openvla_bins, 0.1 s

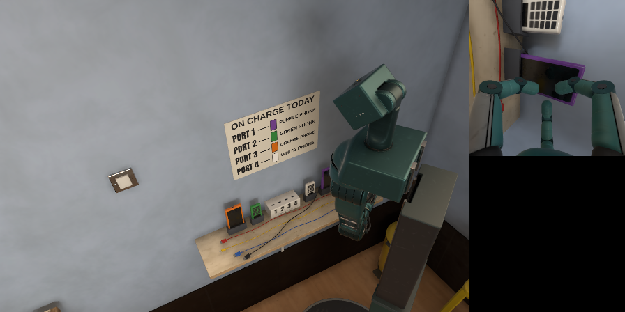R 477 103 1596, -43 -17 89, 7 -99 -15, 30, tips 0 -23 136, 20 12 137, -20 12 137. Base. Camera 1285, -12 -75 -65

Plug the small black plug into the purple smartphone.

111 135 125 120 123 144 53 128 128 128 128 128 128 128 128 128 128 128 128
